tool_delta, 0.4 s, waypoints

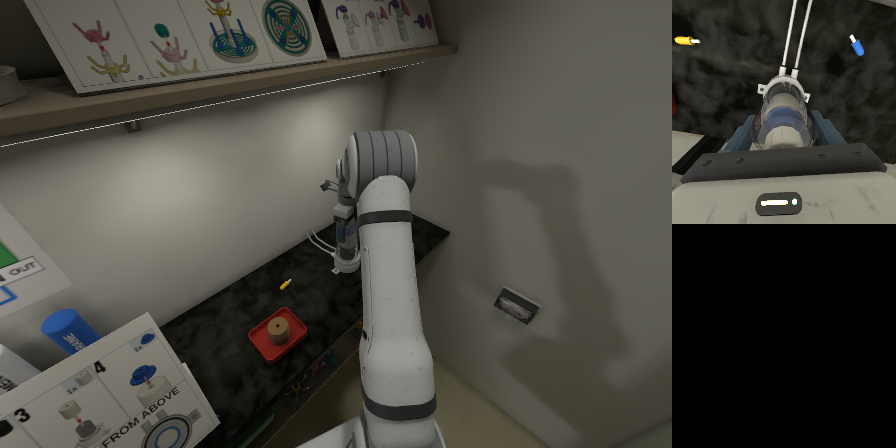R 39 577 701, 0 100 0, 48 0 88, 77. Base. Camera 726, 0 61 79, 100 0 0

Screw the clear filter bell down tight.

R500500501500500504523 B500500500
